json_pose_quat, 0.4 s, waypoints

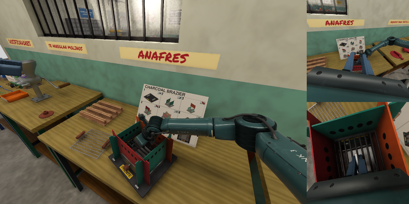R 556 36 126, 36 33 -87, 69 -73 0, 6. L 401 283 561, 56 -76 -32, -82 -55 -13, 22. Base. Camera 120 -5 635, 85 -5 -52, -5 -100 0
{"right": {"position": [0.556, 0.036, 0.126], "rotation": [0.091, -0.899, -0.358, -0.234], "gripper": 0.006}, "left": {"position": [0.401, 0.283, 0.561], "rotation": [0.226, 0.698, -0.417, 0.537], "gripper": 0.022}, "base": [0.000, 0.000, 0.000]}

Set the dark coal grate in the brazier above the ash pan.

{"right": {"position": [0.556, 0.036, 0.124], "gripper": 0.000}}
